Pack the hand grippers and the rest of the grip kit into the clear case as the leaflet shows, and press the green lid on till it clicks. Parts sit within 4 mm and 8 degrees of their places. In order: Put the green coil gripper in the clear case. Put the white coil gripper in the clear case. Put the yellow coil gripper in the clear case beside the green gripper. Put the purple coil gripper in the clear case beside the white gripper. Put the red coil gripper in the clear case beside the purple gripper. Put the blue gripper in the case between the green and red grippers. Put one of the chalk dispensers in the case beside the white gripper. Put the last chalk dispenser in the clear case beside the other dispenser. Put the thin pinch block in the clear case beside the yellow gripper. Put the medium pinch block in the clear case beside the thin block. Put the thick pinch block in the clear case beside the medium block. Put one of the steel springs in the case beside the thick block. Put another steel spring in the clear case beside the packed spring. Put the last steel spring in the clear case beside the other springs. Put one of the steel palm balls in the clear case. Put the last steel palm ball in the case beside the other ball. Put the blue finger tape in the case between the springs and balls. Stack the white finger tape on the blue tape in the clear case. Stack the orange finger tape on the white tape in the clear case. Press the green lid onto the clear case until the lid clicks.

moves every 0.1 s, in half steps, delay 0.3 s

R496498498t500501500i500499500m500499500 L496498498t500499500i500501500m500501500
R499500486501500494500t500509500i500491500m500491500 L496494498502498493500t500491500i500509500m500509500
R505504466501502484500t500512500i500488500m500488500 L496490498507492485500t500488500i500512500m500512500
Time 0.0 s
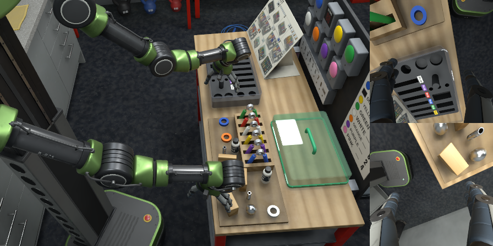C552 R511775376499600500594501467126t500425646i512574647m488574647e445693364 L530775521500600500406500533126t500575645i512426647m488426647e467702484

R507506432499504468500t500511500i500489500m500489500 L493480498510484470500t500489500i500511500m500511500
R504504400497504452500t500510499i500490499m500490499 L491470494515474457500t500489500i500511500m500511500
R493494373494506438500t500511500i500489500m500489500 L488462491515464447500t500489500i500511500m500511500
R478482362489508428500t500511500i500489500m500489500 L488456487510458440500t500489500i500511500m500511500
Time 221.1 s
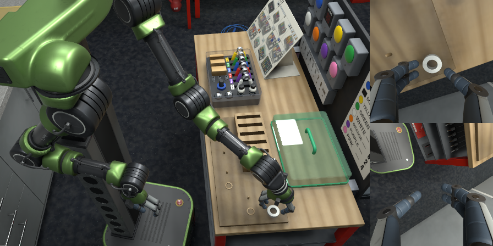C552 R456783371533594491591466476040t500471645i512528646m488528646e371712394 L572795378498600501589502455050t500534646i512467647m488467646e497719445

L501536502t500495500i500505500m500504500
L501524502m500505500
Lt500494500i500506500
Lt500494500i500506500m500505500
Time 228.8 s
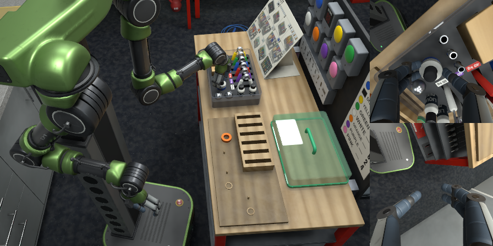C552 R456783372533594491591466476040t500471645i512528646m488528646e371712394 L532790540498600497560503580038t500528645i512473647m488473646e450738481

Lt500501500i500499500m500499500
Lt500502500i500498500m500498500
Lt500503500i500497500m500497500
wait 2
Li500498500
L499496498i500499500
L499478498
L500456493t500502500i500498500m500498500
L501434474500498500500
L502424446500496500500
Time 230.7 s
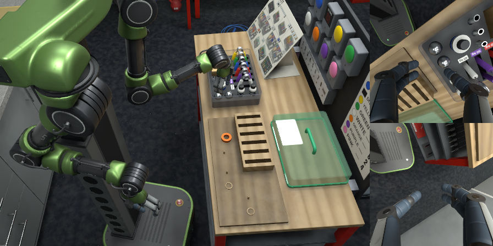C552 R456783372533594491591466476040t500471645i512528646m488528646e371712393 L532774511498600498555502584049t500534646i512467647m488467646e441737483

L505540352499490498500
L503556363497490500500
L502574392497492500500
L501582424498494501500
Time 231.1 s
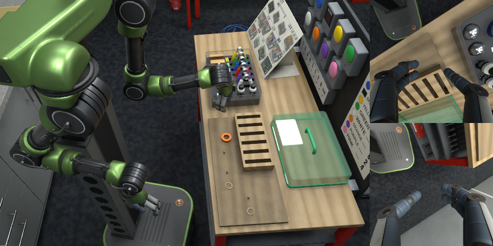C552 R456783372533594491591466476040t500471645i512528646m488528646e371712393 L533777486499600499550502587049t500534646i512467647m488467646e443737489

L501576457498496501500
L499558478
L500534493
hold
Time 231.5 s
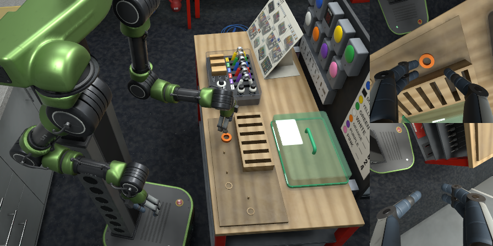C552 R456783371533594491591466476040t500471645i512528646m488528646e371712394 L533789468499600499546501589049t500534646i512467647m488467646e448738489

hold
hold
hold
L500518500
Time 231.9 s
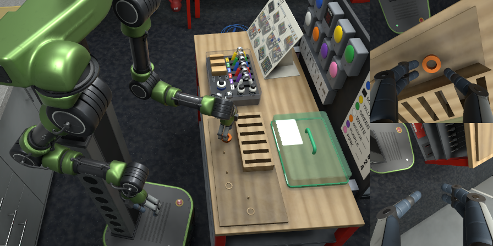C552 R456783372533594491591466476040t500471645i512528646m488528646e371712394 L533794467499600498545502589049t500534646i512467647m488467646e448738489

L500534503
L500544503
L500540503499500498500t500496500i500505500m500504500
L500526500t500495500m500505500
Lt500495500i500505500
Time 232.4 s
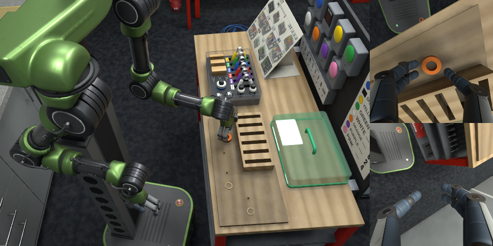C552 R456783372533594491591466476040t500471645i512528646m488528646e371712394 L533798467499600498545502589049t500534646i512467647m488467646e448738489

L500504500t500495500i500506500m500505500
Lt500495500i500506500m500505500
Lt500499500i500501500m500500501
Lt500495499i500503499m500502500
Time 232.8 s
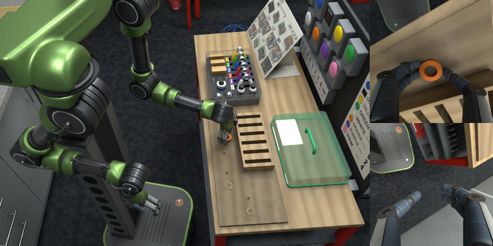C552 R456783372533594491591466476040t500471645i512528646m488528646e371712394 L534802467499600498545502589041t500530646i512472647m488472646e448738489

Lt500491497i500506498m500505498
L500498500t500488496i500509497m500509497
L498480501t500489497m500508498
L500454507t500489497i500510497m500509498
L500424530i500510498
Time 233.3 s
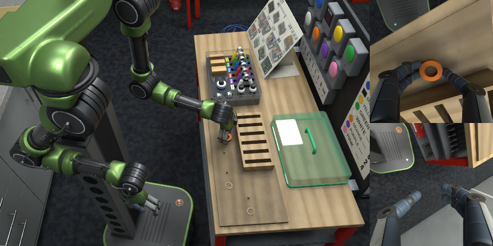C552 R456783372533594491591466476040t500471645i512528646m488528646e371712394 L534802467499600498545502589038t500528645i512473647m488473646e448738489

L498406561
L495410598
L494424626
L494444644
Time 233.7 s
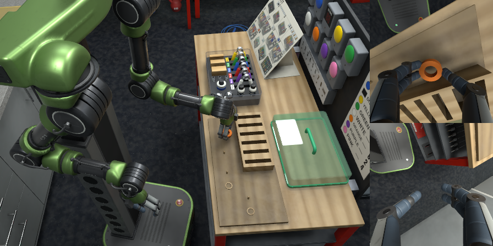C552 R456783372533594491591466476040t500471645i512528646m488528646e371712394 L534792471499600497545503589038t500528645i512473647m488473646e446738490

L494460654
L495474658
L496482660
L496490660
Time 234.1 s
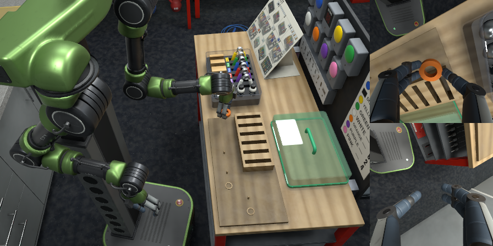C552 R456783372533594491591466476040t500471645i512528646m488528646e371712394 L533781494499600497545503589038t500528645i512473647m488473646e440737487

L495496658
L495502645
L495506628
L497508597
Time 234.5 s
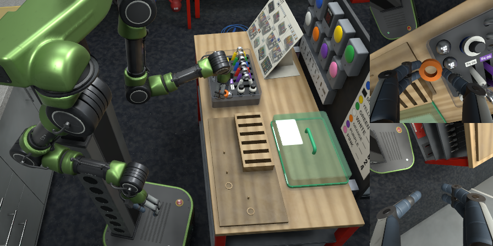C552 R456783372533594491591466476040t500471645i512528646m488528646e371712394 L532778520499600497545504589038t500528645i512473647m488473646e444737481

L498510568
L500508537
hold
hold
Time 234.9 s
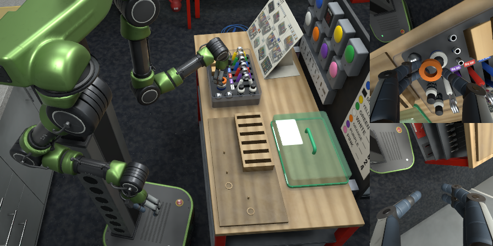C552 R456783372533594491591466476040t500471645i512528646m488528646e371712394 L531780538499600497545503589038t500528645i512473647m488473646e450738482

hold
hold
L499500498501498502500
L499500498502498503500
L499504498501498504500
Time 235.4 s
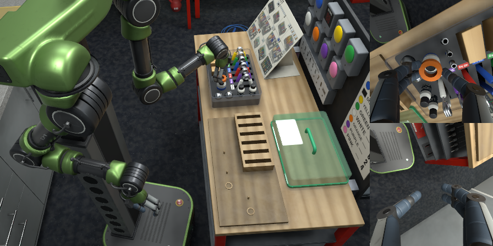C552 R456783372533594491591466476040t500471645i512528646m488528646e371712394 L532780541499600498545502589038t500528645i512473647m488473646e451738482

L499508498
L500512497
L500512497
L500512500
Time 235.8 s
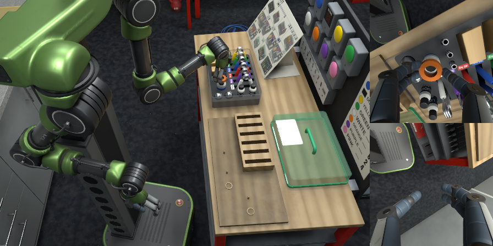C552 R456783372533594491591466476040t500471645i512528646m488528646e371712394 L531781540497600498544503590038t500528645i512473647m488473646e452738482

L500514500
L500514500
L499514498
L499514498
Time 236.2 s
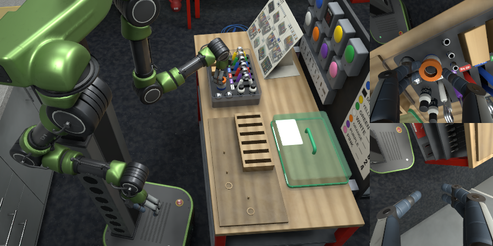C552 R456783372533594491591466476040t500471645i512528646m488528646e371712394 L532783540497600498544503590038t500528645i512473647m488473646e452738482

L499514498
L500510500
hold
hold
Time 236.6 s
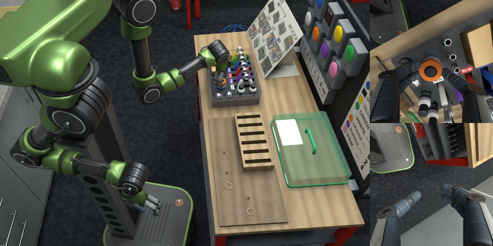C552 R456783372533594491591466476040t500471645i512528646m488528646e371712394 L531786540497600498544503590038t500528645i512473647m488473646e451738482

hold
Lt500493498i500507498m500507498
Lt500498500i500503500m500502500
Lt500501500i500499500m500499500
Lt500502500i500498500m500497500
Lt500502500i500497500m500497500
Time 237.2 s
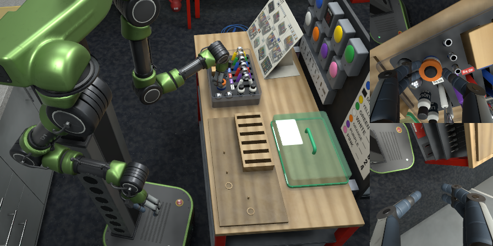C552 R456783372533594491591466476040t500471645i512528646m488528646e371712394 L532787540497600498544503590038t500528645i512473647m488473646e451738482

Lt500502500
hold
Li500498500
L499496498m500499500
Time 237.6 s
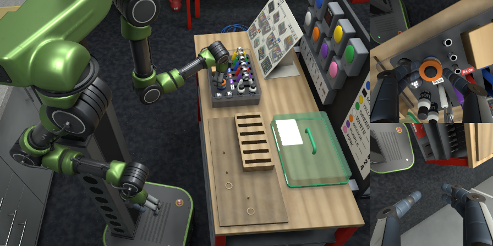C552 R456783372533594491591466476040t500471645i512528646m488528646e371712394 L532787540497600498544503590044t500531645i512470647m488470646e451738482

L500478497t500501500
L505456494502496499500t500497500i500505499m500504500
L526440471501484492500t500496500
L547436443501468484500i500505500m500505500
L570448413499452476500t500496500i500504500m500505500
L588464393496438471500t500496500i500504500m500505500
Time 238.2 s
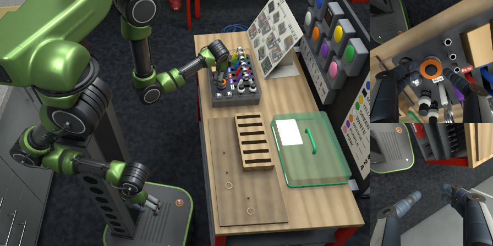C552 R456783372533594491591466476040t500471645i512528646m488528646e371712394 L532782540498600498543502590043t500531645i512471647m488470646e452738483

L596480384493430468500t500496500i500504500
L599488385490424463500t500499500i500501500m500501500
L594494388484422462500t500496499i500504499m500503499
L589496392480422460500t500499500i500501500m500501500
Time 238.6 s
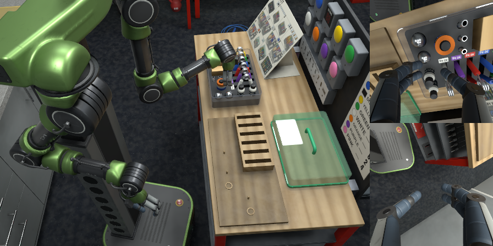C552 R456783372533594491591466476040t500471645i512528646m488528646e371712393 L544774525512599499516499599032t500526645i512476646m488476646e455738485

L587498396476424461500t500496499i500504499m500504499
L584500398470426460500t500500501i500500501m500500501
L584502398466428461500t500498500i500501500m500501500
L584504398462430459500t500501501i500499501m500498501
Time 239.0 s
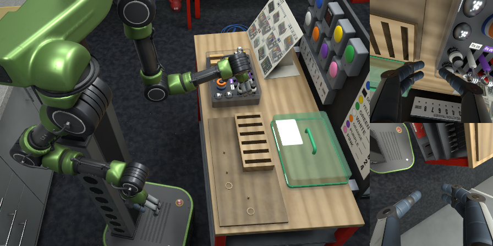C552 R456783372533594491591466476040t500471645i512528646m488528646e371712393 L561773507534594502473508596027t500523645i512478646m488478646e464738485

L584506398459434458500i500499500m500499500
L586506397455436459500
L588508393451440457500
L591510388448442456500
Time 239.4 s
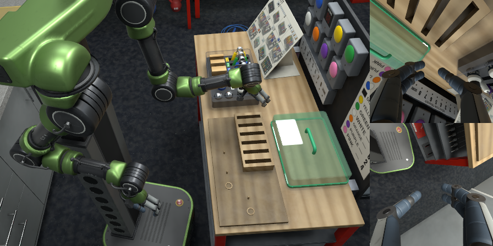C552 R456783372533594491591466476040t500471645i512528646m488528646e371712394 L576774489554584503441535573026t500522645i512479646m488479646e473737483

L596514384446446458500
L598516383446452460500
L591518391449460465500
L579520405457470472500
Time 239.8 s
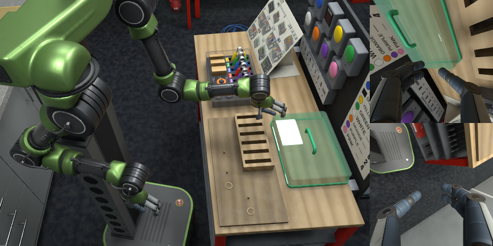C552 R456783372533594491591466476040t500471645i512528646m488528646e371712394 L591775471572569505434566537027t500523645i512478646m488478646e480735480

L559520429470482480500
L540520453483492487500
L521514477
L508506491496500498500
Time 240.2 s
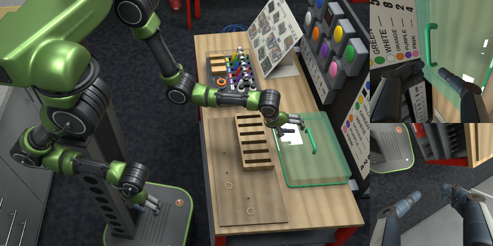C552 R456783371533594491591466476040t500471645i512528646m488528646e371712394 L606778453582556506444582503027t500523645i512478646m488478646e489732475

hold
hold
hold
hold
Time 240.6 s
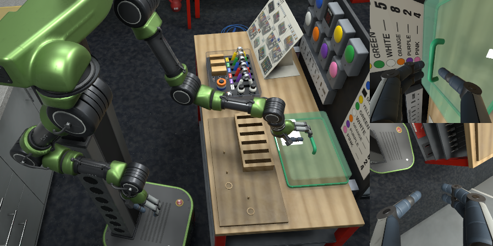C552 R456783371533594491591466476040t500471645i512528646m488528646e371712394 L611780449584554505446584497027t500523645i512478646m488478646e491731474

hold
L498496501
hold
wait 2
L506506501500500497500
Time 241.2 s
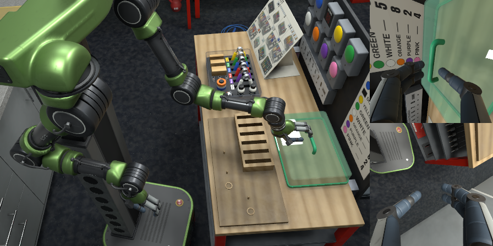C552 R456783371533594491591466476040t500471645i512528646m488528646e371712394 L611780449584554505446584497027t500523645i512478646m488478646e491731474

L515514504
L525520504
L532520503
L530518503
L524514502t500496500i500504500m500504500
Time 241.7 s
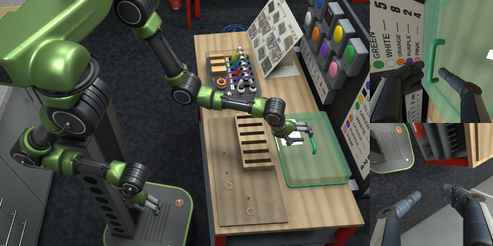C552 R456783372533594491591466476040t500471645i512528646m488528646e371712394 L612782449585553505447585497027t500523645i512478646m488478646e493730473

Lt500495500
L504502502i500504500m500505500
Lt500495500i500504500m500505500
Lt500495500i500504500m500505500
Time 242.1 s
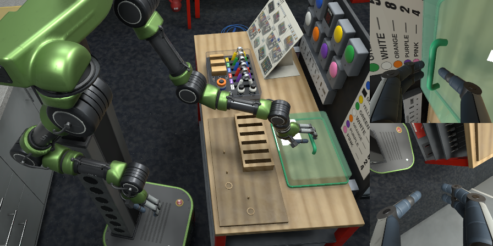C552 R456783371533594491591466476040t500471645i512528646m488528646e371712394 L617785449585553505447585497024t500521645i512479646m488479646e498728472

Lt500495500i500504500m500505500
Lt500495500i500504500m500505500
Lt500501500i500504500m500500501
Lt500499500i500500501m500501500
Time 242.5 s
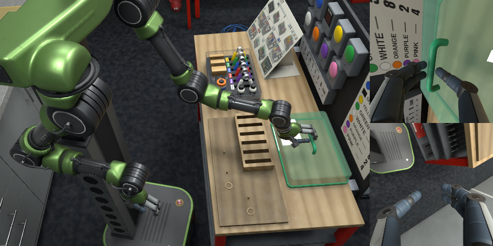C552 R456783372533594491591466476040t500471645i512528646m488528646e371712394 L618785450585553505447585497013t500515645i512484646m488485646e498728473

Lt500491496i500506498m500507497
Lt500481492i500512495m500514494
Lt500476487i500518491m500519491
L500494500i500517492
L497476500t500478489i500517492m500519492
L494448502t500479489
L480414510
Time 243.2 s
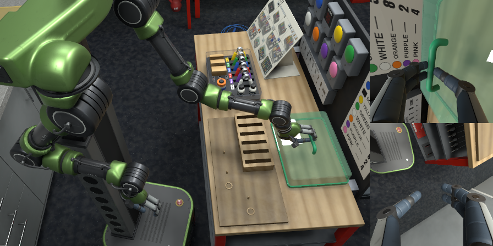C552 R456783372533594491591466476040t500471645i512528646m488528646e371712394 L618785450585553505447585497007t500512645i512487646m488487646e498728472

L461388521
L434382541
L411388561
L395406580
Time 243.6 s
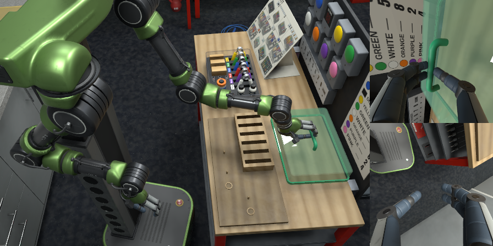C552 R456783371533594491591466476040t500471645i512528646m488528646e371712394 L615774451585553505447585497007t500512645i512487646m488487647e494730474

L389420592
L387436603
L389446609
L390456616
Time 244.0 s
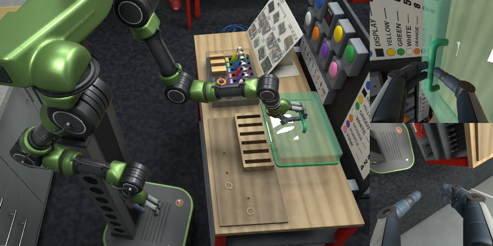C552 R456783372533594491591466476040t500471645i512528646m488528646e371712394 L600757462585553504447585497007t500512645i512487646m488487647e480735480

L392462620
L395466624
L399470626
L403474631
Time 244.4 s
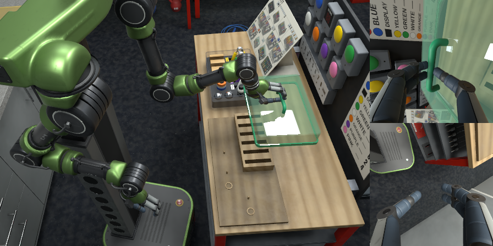C552 R456783372533594491591466476040t500471645i512528646m488528646e371712394 L581749481585553504447585497007t500512645i512487646m488487647e464738485

L407478633
L411482638
L415484640
L420486644
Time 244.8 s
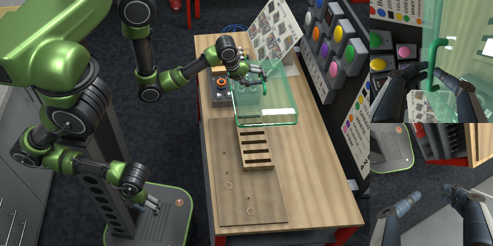C552 R456783372533594491591466476040t500471645i512528646m488528646e371712394 L565745503585553504447585497007t500512645i512487646m488487647e452738484

L426488646
L436492652
L446496652
L461500646
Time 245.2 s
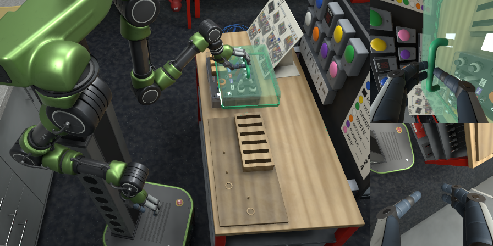C552 R456783372533594491591466476040t500471645i512528646m488528646e371712394 L552742527585552504448585497007t500512645i512487646m488487647e451738481

L476508629
L490522594
L500538560t500480490i500518492m500519491
L503562528
